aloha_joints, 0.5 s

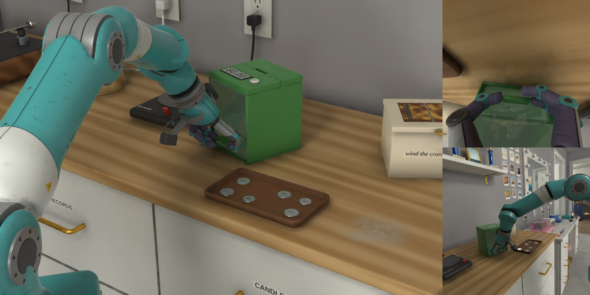R joints -61 57 58 -40 50 -58, 419 519 19, 47 18 -86, -51 85 -10, 30, tips 0 -26 107, 10 13 106, -10 26 109. Torso joints 517. Camera 173 -649 574, 18 89 -42, 98 -21 -2
[-1.062, 0.996, 1.007, -0.701, 0.878, -1.017, 0.29, 0.000, -0.026, 0.107, 0.010, 0.013, 0.106, -0.010, 0.026, 0.109, 0.517]

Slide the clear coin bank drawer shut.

[-1.090, 0.880, 1.144, -0.709, 0.880, -0.982, 0.54, 0.000, -0.036, 0.113, 0.010, 0.033, 0.114, -0.010, 0.036, 0.115, 0.517]
